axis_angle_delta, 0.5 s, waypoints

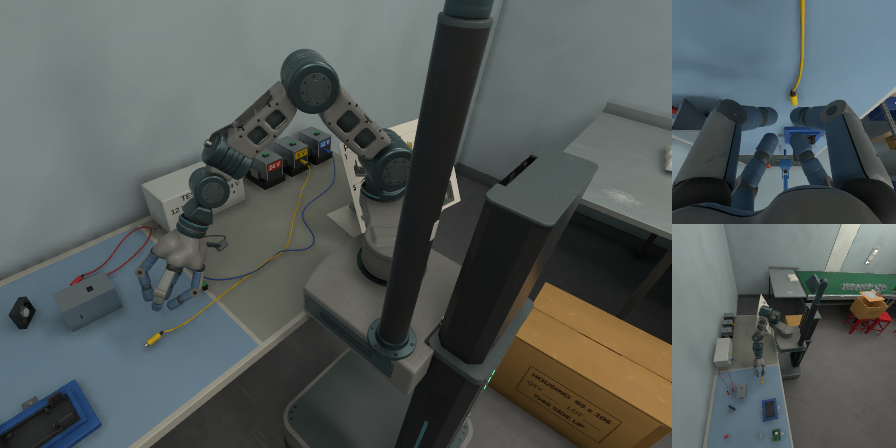R 363 397 87, 0 58 -81, -70 58 42, 29, tips 0 -24 157, 23 0 157, 0 24 158, -24 0 158. Base. Camera -248 555 735, 51 -59 -63, -73 -68 5

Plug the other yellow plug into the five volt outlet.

position: -1.5 4.5 -2.1; rotation: 0.01 0.01 1.00 9.5; gripper: 2.9; thumb: 0.0 0.0 0.1; index: 0.0 0.0 0.0; middle: 0.0 0.0 0.0; ring: 0.0 0.0 0.0
base: 0.0 0.0 0.0
